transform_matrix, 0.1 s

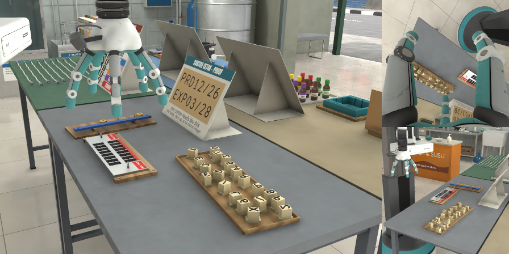R 415 -274 316, 0 0 -100, 0 100 0, 158, tips 0 -90 147, 85 -28 147, 53 73 147, -53 73 147, -85 -28 147. Base. Camera 438 -1061 530, 14 93 -34, 99 -15 0
matrix: -1.000 0.001 -0.001 0.415 0.001 1.000 0.001 -0.274 0.001 0.001 -1.000 0.316; gripper: 0.158; thumb: 0.000 -0.090 0.147; index: 0.085 -0.028 0.147; middle: 0.053 0.073 0.147; ring: -0.053 0.073 0.147; little: -0.085 -0.028 0.147
base: 0.000 0.000 0.000

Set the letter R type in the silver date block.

matrix: -1.000 0.000 -0.001 0.415 0.000 1.000 0.000 -0.275 0.001 0.000 -1.000 0.316
base: 0.016 -0.035 0.100
